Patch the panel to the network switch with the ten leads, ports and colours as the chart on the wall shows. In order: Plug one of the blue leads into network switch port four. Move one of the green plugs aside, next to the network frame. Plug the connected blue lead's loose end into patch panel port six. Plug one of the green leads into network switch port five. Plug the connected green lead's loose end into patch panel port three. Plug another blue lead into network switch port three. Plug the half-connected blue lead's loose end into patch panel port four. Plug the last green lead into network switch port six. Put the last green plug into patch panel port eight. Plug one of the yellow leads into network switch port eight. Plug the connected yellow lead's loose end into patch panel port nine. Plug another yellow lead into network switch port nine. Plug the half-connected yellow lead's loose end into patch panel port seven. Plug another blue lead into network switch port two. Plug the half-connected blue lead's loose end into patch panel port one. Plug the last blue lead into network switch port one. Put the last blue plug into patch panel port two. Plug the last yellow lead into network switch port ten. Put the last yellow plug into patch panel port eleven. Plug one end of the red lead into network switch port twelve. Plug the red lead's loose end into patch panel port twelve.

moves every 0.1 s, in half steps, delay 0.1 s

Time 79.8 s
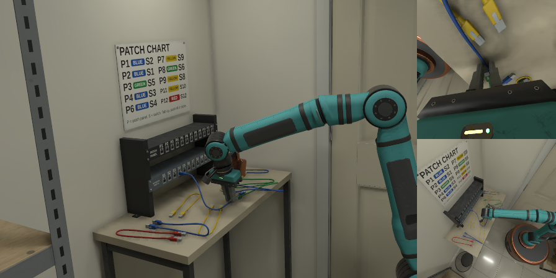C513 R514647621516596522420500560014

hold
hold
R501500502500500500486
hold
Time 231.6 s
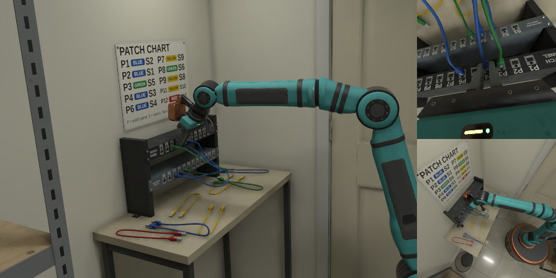C513 R470593633451582530447500415013

R506498499499500498510
R508494497499498498500
R518476491
R534456486
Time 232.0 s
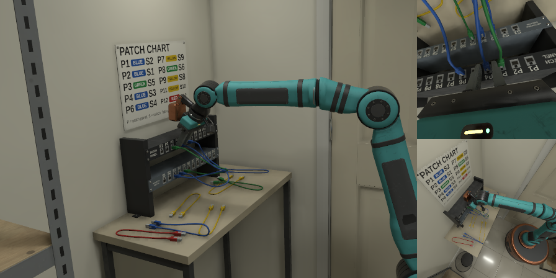C513 R470593633452582530448500415023

R569442486
R606440489499500498500
R641450500498500497500
R665464509
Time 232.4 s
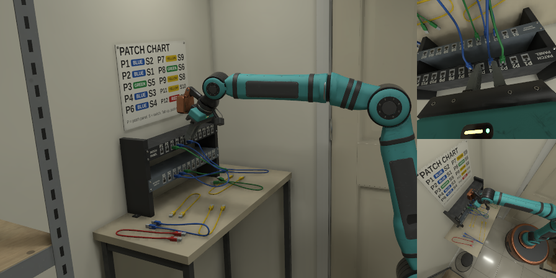C513 R484584631452583530448500415023

R678476515497500495500
R685480518
R687482519497500495500
R687482519
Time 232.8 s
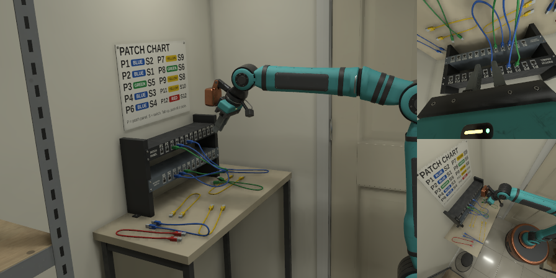C513 R512581634453584528448500415023

R682484518497500495500
R669484516
R641486513
R608490509498500497500
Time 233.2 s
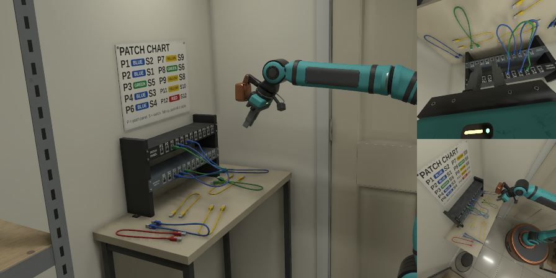C513 R538579637454585527448499414023

R567494506
R535496504
R514498501
hold
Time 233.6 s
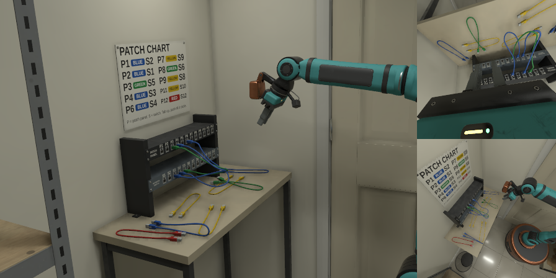C513 R547578638455586526448499414023

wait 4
R501498497
hold
hold
hold
R501514502499486494495
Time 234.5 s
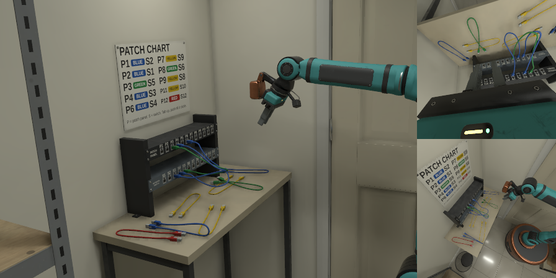C513 R547578638456586526448500414023

R501532509495468489500
R501558518493440481500
R501580524492418472500
R501596528495402467500
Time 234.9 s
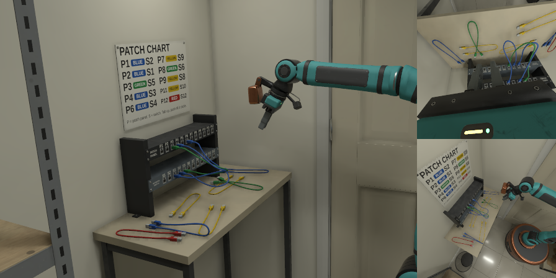C513 R547586640459590513472501404018

R501606531497392463500
R503610532502388461500
R502612534508384462500
R503612535514382462500
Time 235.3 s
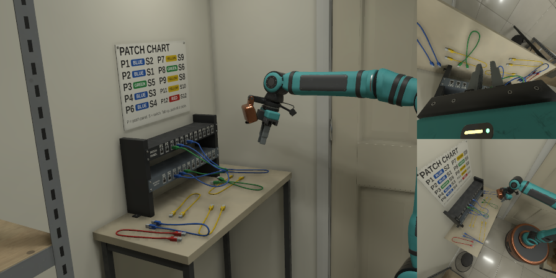C513 R547603645476597494530502405018

R504614535518384464500
R503622533520396470500
R503626527519412477500
R502614518514440486500
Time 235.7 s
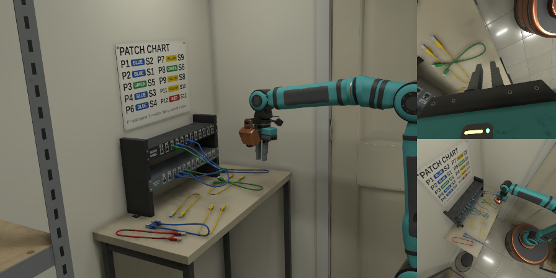C513 R547622651497600497578501438018

R502594509
R502560503
hold
hold
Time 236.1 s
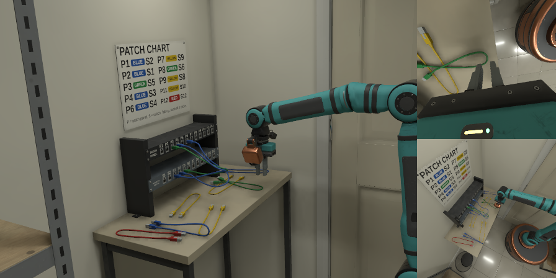C513 R547635652500600500586499450018

hold
hold
hold
R502520496
R502544496
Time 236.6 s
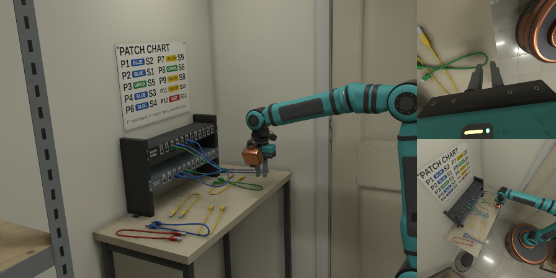C513 R547635652500600500586500449018

R504562495
R504564495
R505546497
R503524498501500502500
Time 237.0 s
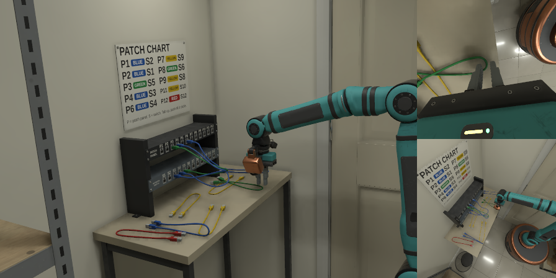C513 R547645651500600500586499449018

R502508499
hold
hold
hold
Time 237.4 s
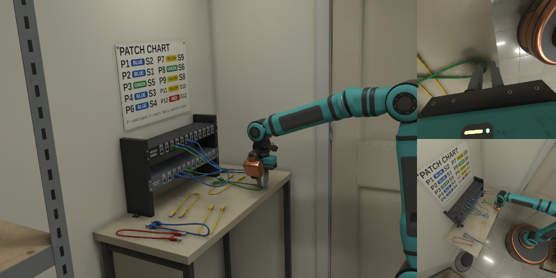C513 R547646651500600500586500449018

hold
R502500499
R502504499
R502508499
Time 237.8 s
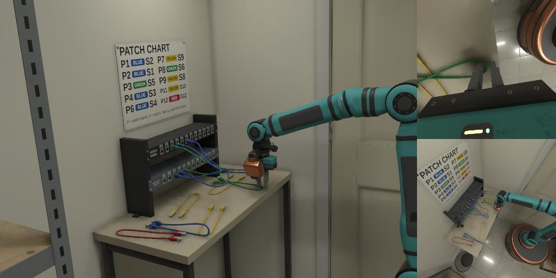C513 R547647651500600500586500449018

R502510499
R502510499
hold
hold
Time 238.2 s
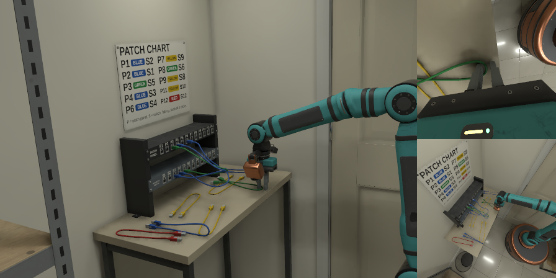C513 R547648651500600500586500449018

hold
R502500499500500500497
hold
hold
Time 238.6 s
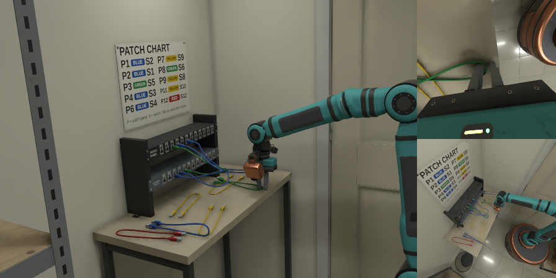C513 R547648651500600500586500449015

R502500499500500500497
hold
R502500499500500500497
hold
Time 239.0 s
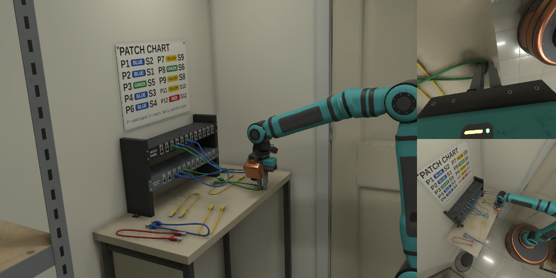C513 R547648651500600500586500449008

R502500499500500500497
hold
hold
hold
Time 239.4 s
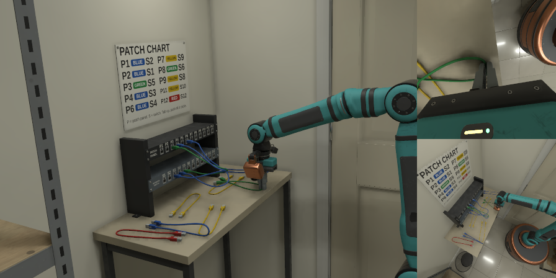C513 R547648651500600500586500449005

hold
R500494500500500500508
R498486501
R496470500
R492452502
R489434504
